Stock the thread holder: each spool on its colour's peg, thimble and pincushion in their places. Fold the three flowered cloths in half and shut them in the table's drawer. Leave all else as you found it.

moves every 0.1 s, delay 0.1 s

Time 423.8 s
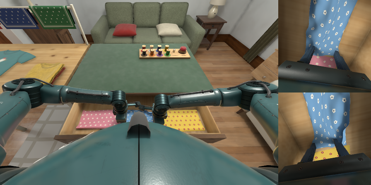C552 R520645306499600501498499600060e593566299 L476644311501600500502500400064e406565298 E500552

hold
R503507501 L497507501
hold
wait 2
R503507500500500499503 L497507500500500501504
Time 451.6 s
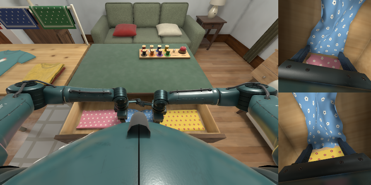C552 R520645311500600500498500600082e592568298 L476644315501600500503500400092e407567297 E500552

R504509499 L495509497498500500503
R505509499 L495509497
R506510499499500499503 L494509497498500501503
R507510498 L493510497
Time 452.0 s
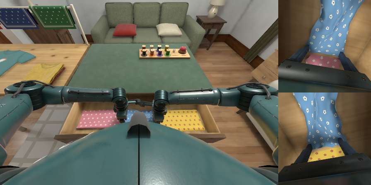C552 R521645311499600500498500600085e593567298 L476644315501600500502500400098e406567297 E500552

R507510498 L493510497498500501503
R507510498 L493510497
R507510498 L493510497498499501504
R508510498 L492510496
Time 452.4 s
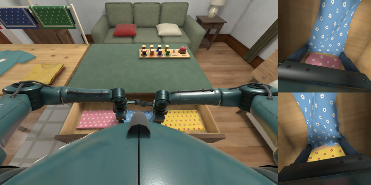C552 R521645311499600500497500600087e594567297 L475644314502600500501500400103e405567297 E500552

R508510498499501499503 L492510496498500502500
hold
hold
R505510499499500498500
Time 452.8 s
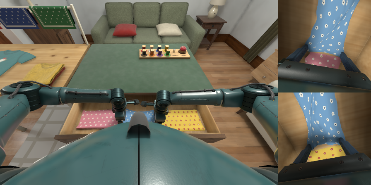C552 R522645311498600500498500600090e595567297 L474644314501600500502500400106e404567296 E500552

hold
hold
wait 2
R504509499 L496509498
R503507498 L497507498
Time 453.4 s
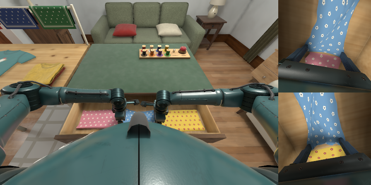C552 R522645311499600500498500600090e594567297 L474644314501600500502500400106e404567296 E500552

R503504498 L497504498
R503500499 L497500498
R503495499 L497495499
R501489499499500500496 L499490500499500500494
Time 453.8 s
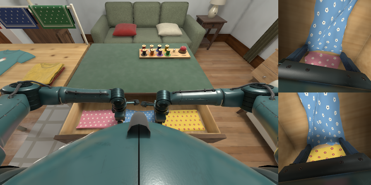C552 R523644310500600500498500600090e595567296 L474643313500600499502499400106e404567296 E500552

R498486498 L502486499500500500500
R496486496500500500496 L504486497500500500490
R495487495 L505487496
R495487495 L505487497500500500496
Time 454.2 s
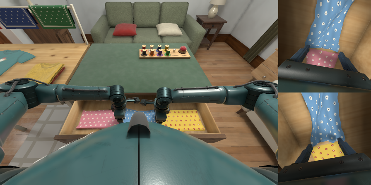C552 R522638308500600499498501600082e595565297 L475638312500600499502499400095e404565296 E500552

R496489496 L504488498
R496491497500500500497 L503491498
R497494498 L502495498
R499496499 L501497499
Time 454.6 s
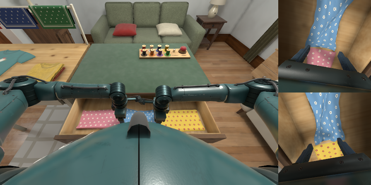C552 R520633307500600499498500600079e595563298 L476633311500600499502499400091e404563297 E500552

R500499499
L500500500
L500500500
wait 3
R500501500500500500491 L500502500500500500495
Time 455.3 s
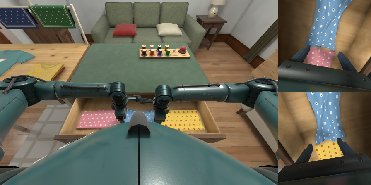C552 R520633307500600499498501600079e595563298 L476632311500600499502499400091e404563298 E500552

R500502500500500500482 L500503500500500500491
R499504499 L500504501
R499506498500500500485 L500506501500500500496
R499507498 L500507501
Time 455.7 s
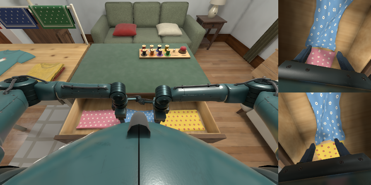C552 R520634306500600499498501600061e594564298 L477633311500600499502499400082e404563297 E500552

R499508498500500500490 L501508501
R499508498 L501509502
R499508499501500500500 L501509502
R500508499 L501507501
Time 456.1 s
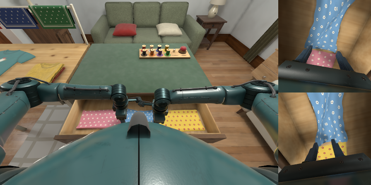C552 R520637305500600499498501600043e594565298 L477636312500600499502499400078e405565297 E500552

R500508498 L500507501501500500497
R500508499 L500507501
R500507500 L500507500
R500507500 L500507500
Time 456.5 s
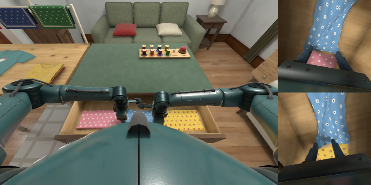C552 R520640305500600500498500600043e593567297 L477640312500600500502500400075e406566297 E500552

R500507499 L500506500
R500506500 L500505500
R500504501 L500505500
R499503500 L500504500
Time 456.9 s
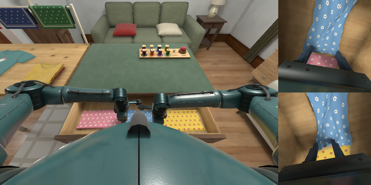C552 R520643305500600500498500600043e593568297 L477642312500600500502500400075e406567297 E500552

R499502500
R500501500 L500501500
hold
hold
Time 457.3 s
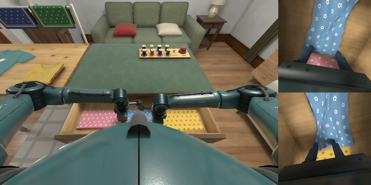C552 R519644305500600500498500600043e593569297 L477643312500600500502500400075e407568296 E500552

hold
R500501500 L500502500
R500504500 L500504500
R500507500 L500506500
R500508500 L500508499
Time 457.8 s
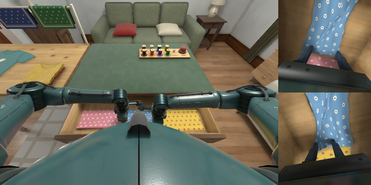C552 R519645305500600501498499600043e592569297 L477644313500600500502500400075e407568297 E500552

R500510500 L500510499
hold
R500511500 L500511499
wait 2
R500510499
hold
L500510499
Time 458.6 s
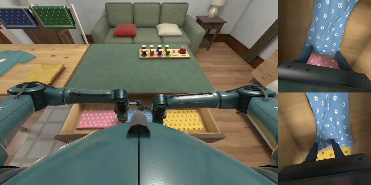C552 R519645306500600501498499600043e592569297 L477644313500600500502500400075e407568297 E500552

hold
hold
hold
hold
hold
hold
L500511499
hold
hold
R500511499
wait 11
R501511500499501500503
L499511499499499500500
R501511500500501500500
R502511500
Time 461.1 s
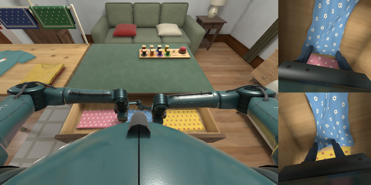C552 R519645306500600501499499600045e592569297 L477644313500600500502500400075e407568297 E500552

R502511500499502500504 L499511499499499500503
R502511501 L498512499
hold
hold
R503512501499502500503
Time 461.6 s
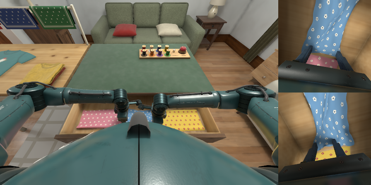C552 R519645306500600501500499600048e592569297 L477644313501600500503500400077e407569297 E500552

L497511499
R503511501500502499503 L497512499499499500500
L497512499499498501500
R503512500499502500500 L497512499499498501503
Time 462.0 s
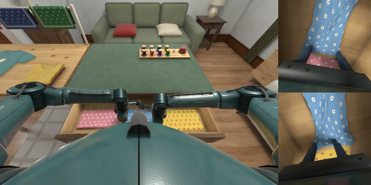C552 R519645307499600501501499600052e593570297 L477644314501600500503500400077e406569297 E500552

hold
R504512500500502499504 L497512499
R504512501 L496512499
R504512500499501499500
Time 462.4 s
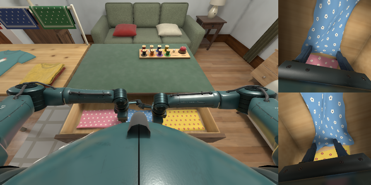C552 R520645307499600501504499600055e593570297 L477644314501600500504500400079e407569297 E500552

L496512499499498501500
R504512500499502499503
hold
R505512500500502499503 L496512499
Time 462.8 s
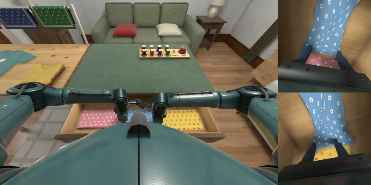C552 R520645307499600500505500600057e593570297 L477644314501600500505500400079e406569297 E500552

hold
R504512500499501499500 L495512499499498501500
R505512500499502499500
R505512500500502499504 L495513499
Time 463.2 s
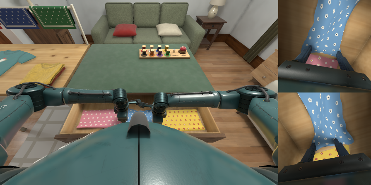C552 R520645308499600501506500600059e593570297 L477644314501600500505500400079e406569297 E500552

R505512500
R505513500499501499500 L495512499499498501500
hold
hold
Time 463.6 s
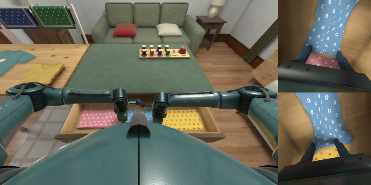C552 R520645308499600501508500600062e593570297 L477644314501600500506500400079e406569296 E500552

R505512499 L495513499
hold
R505512500499501499500
L495512499
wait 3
R505512500499501499503
R505512500499501499503 L495511499
R504511500
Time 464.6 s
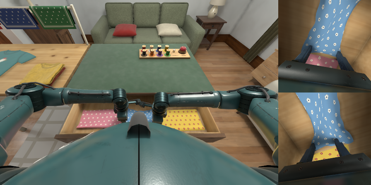C552 R520645308499600501508499600063e593570297 L477644314502600500506500400079e406569296 E500552

R505510500 L495510499
R505510500499501499503
hold
R504510501
R504510501499501499500
R504510501500502499504
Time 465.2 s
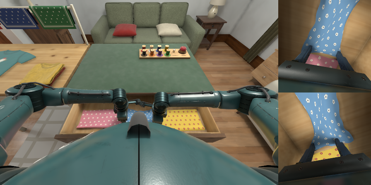C552 R520645308499600501509500600065e593570296 L477644314502600500506500400079e406569296 E500552

L496511499
R504510500
L496510499
hold
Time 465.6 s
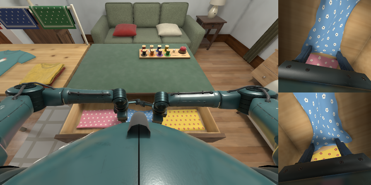C552 R520645309499600501510500600069e593570296 L477644314501600500507500400080e406569296 E500552

R504510501500501499500
R504510501500501499504
hold
R504510501500501499504
hold
R503510501500501499500
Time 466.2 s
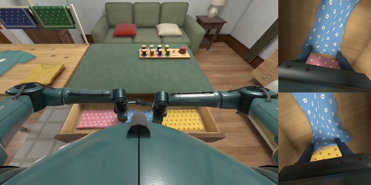C552 R521645309499600500511500599073e593570296 L477644314501600500507500400080e406569296 E500552

hold
R504510501500501499500
R503510501500501499503
R503510501500501499503
R503510500
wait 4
R503508499 L497509499
R503507499 L497507499
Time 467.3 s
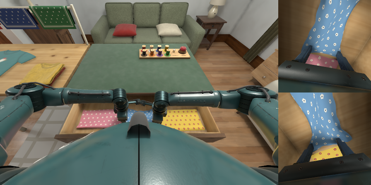C552 R521645310499600500512500599075e593570296 L477644314501600500507500400080e406569296 E500552

R503504499 L497504499
R502500499500500499497 L497500499
R502494500 L498495499
R501489500500500500511 L500489500500500500508
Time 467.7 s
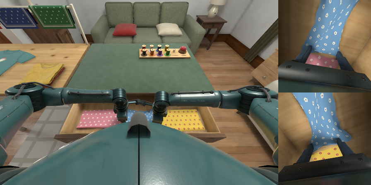C552 R521644309500600500512500599072e593569296 L476644313501600500507500400080e406568296 E500552

R499486500 L501485500500500500500
R497485501500500500519 L502485499500500501510
R495484502 L503485499
R495485502500500500506 L504485499500500500504
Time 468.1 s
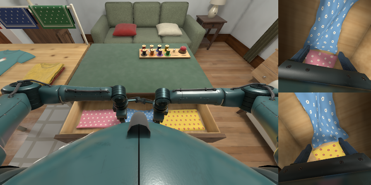C552 R521639309500600500512500599092e594567297 L476638313500600500507500400094e405566297 E500552

R497487501 L503487499
R497490501 L502490499
R498493501 L501493500
R499496500 L501496500
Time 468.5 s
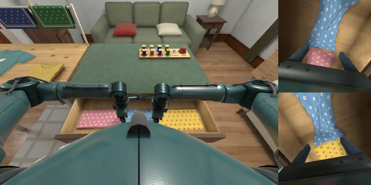C552 R519632310500600500512500599098e593565298 L478632312500600500507500400098e405564298 E500552

hold
R500500500500500500503
R500501501
hold
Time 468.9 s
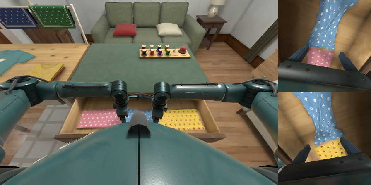C552 R519631310500600500512500599098e593564298 L478631312500600500507500400098e405563298 E500552

R500501500
R500501500500500500503
hold
hold
hold
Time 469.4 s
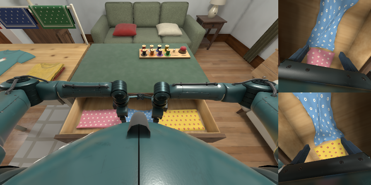C552 R519631310500600500512500599101e593564298 L478631312500600500507500400098e405563298 E500552

hold
R500501500500500500492
R501502501500499500484
R501503503500498500500
R502505505500498500493
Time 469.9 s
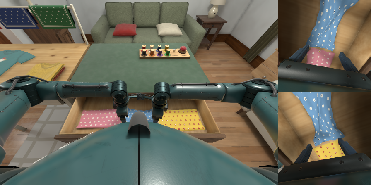C552 R519632310500600500511500599085e593565298 L478631312500600500507500400098e405564298 E500552

R502506506500497500500
R503507507500497500493
R503507507500497500500
R503507507500497500492
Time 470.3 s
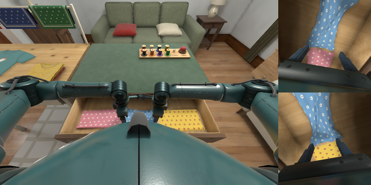C552 R520635313500600500506500600071e593565298 L478631312500600500507500400098e405564298 E500552

R502507508500496500500
R502507507500496500500
R502507506500497500500
R502507506500497500500
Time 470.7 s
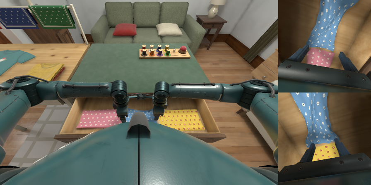C552 R521638316500600500501500600063e593565298 L478631312500600500507500400098e405564298 E500552

R502506505
R501506503500499500500
R500506501
R500506500
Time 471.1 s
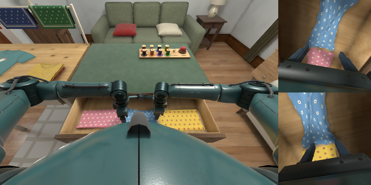C552 R522640318500600500498500600063e593566298 L478631312500600500507500400098e405564298 E500552

R500506500
R500506500
R500506500
R500505500
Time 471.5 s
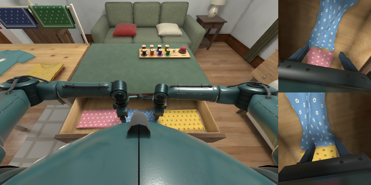C552 R522643318500600500498500600063e592567298 L478631312500600500507500400098e405564298 E500552

R500503500500500500497
R500502500500500500496
hold
R500500500500500500503
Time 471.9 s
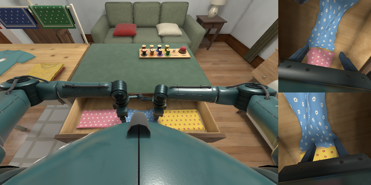C552 R522645318500600500498500600059e592568298 L478631312500600500507500400098e405564298 E500552

hold
hold
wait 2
R500501500
R500503500
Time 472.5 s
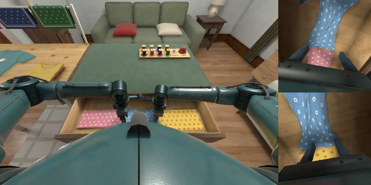C552 R522645318500600500498500600062e592568298 L478631312500600500507500400098e405564298 E500552

R500505500
R500506500
hold
R500505500
hold
R500504500
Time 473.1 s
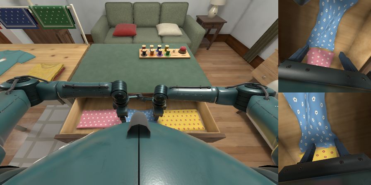C552 R521645318500600500498500600062e592568298 L478631312500600500507500400098e405564298 E500552

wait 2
R500504499500500500497
hold
R501504498500500500497
R501505498
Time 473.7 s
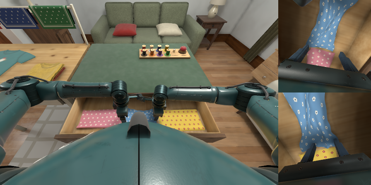C552 R521645318500600500498500600056e592568298 L478631312500600500507500400098e405564298 E500552

R501505498500500500497
R501505497
R501505497500500500497
R501504497
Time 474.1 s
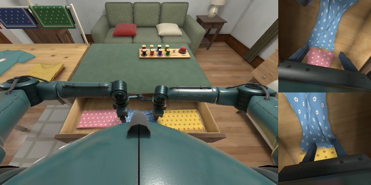C552 R521645317500600500498500600050e592568297 L478631312500600500507500400098e405564298 E500552

R501505497500500500496
R501505496
R501505497500500499497
R501505497
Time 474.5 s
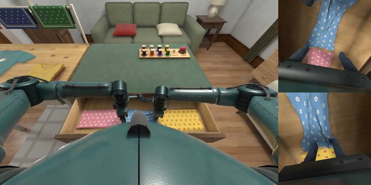C552 R521645316499600500498500600043e592569297 L478631312500600500507500400098e405564298 E500552

hold
R501505497
hold
hold
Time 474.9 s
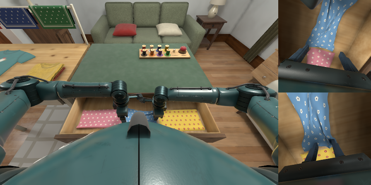C552 R521645316500600500498500600043e592569297 L478631312500600500507500400098e405564298 E500552

hold
R501503498
R501501498500500500503
R501498499
R500494499500500500508
R500489500
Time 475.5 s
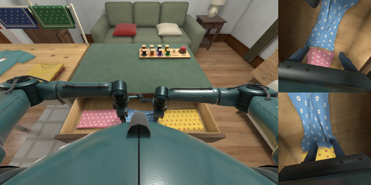C552 R522645316500600500498500600046e593568297 L478631312500600500507500400098e405564298 E500552

R500485499500500500518
R498483496
R496481492500500500529
R496482491
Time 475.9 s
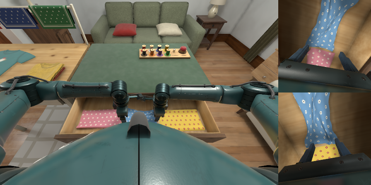C552 R521638315500600500498500600069e594566297 L478631312500600500507500400098e405563298 E500552

R496485491500500500521
R497490492
R497494494
hold
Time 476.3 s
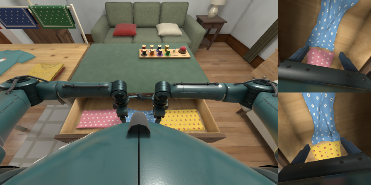C552 R520632311499600501498499600099e594564298 L478631312500600500507500400098e405564298 E500552

hold
hold
R500500500
L500500500500500500497
R500498500 L500497500
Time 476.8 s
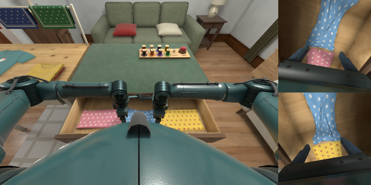C552 R519631310500600500498500600099e594564298 L478631312500600500507500400098e405564298 E500552

R500495500 L500492500500501500494
R501491500499500500500 L500485499
R501487500 L500479499500502500500
R500484500 L500476500500501500500
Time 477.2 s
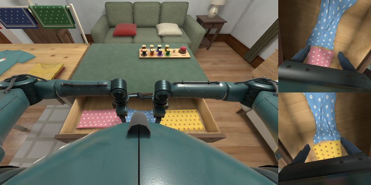C552 R519629310500600500498500600099e594563299 L478627312500600500506500400090e405562298 E500552

R500482499 L501476499500498499495
R501482500500500499500 L502480500501493499500
R502482500499500499500 L503485500502489498500e498493501
R504483500 L504488500503486497500
